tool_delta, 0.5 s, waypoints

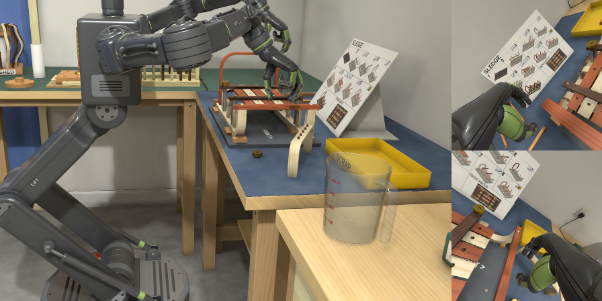R 160 272 1261, 0 100 -1, 100 -1 -4, 38, tips 15 20 124, 24 73 125, 6 73 125, -10 40 66, -21 39 60. L 183 205 1721, -1 100 2, -97 -1 25, 38, tips 15 -20 124, 24 -73 125, 6 -74 126, -10 -40 66, -22 -39 59. Base. Camera 1264, 1 33 95, 100 -4 0

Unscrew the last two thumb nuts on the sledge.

R563526484501500559500t500501500i500500500m500501500r500500500l500500500 L580539469501501570499t500500500i500499500m500500500r500500500l500500500 B500500500
